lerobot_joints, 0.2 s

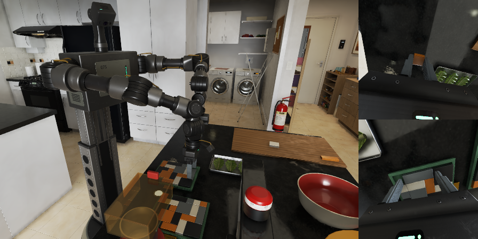R joints 85 -15 -127 40 -64 21 -44, 612 -19 947, 2 -7 -100, 27 -96 7, 82. L joints 94 28 -112 100 -70 0 89, 517 212 1012, 0 0 -100, 95 30 0, 25. Torso joints 880. Base. Camera 983 -691 1496, -51 78 -36, 84 55 0
{"right_j1.pos": 85.3, "right_j2.pos": -15.3, "right_j3.pos": -127.4, "right_j4.pos": 40.4, "right_j5.pos": -64.5, "right_j6.pos": 20.6, "right_j7.pos": -43.8, "right_grip.pos": 74, "left_j1.pos": 93.9, "left_j2.pos": 27.7, "left_j3.pos": -111.5, "left_j4.pos": 100.0, "left_j5.pos": -69.8, "left_j6.pos": 0.1, "left_j7.pos": 89.4, "left_grip.pos": 23, "t1.pos": 879.6, "forward.pos": 0.0, "left.pos": 0.0, "turn_left.pos": 0.0}

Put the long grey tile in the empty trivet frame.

{"right_j1.pos": 89.2, "right_j2.pos": -9.2, "right_j3.pos": -122.9, "right_j4.pos": 50.1, "right_j5.pos": -65.6, "right_j6.pos": 17.6, "right_j7.pos": -42.4, "right_grip.pos": 74, "left_j1.pos": 93.3, "left_j2.pos": 24.5, "left_j3.pos": -111.0, "left_j4.pos": 97.5, "left_j5.pos": -70.0, "left_j6.pos": 0.5, "left_j7.pos": 90.2, "left_grip.pos": 19, "t1.pos": 879.6, "forward.pos": -0.1, "left.pos": 0.0, "turn_left.pos": 0.0}
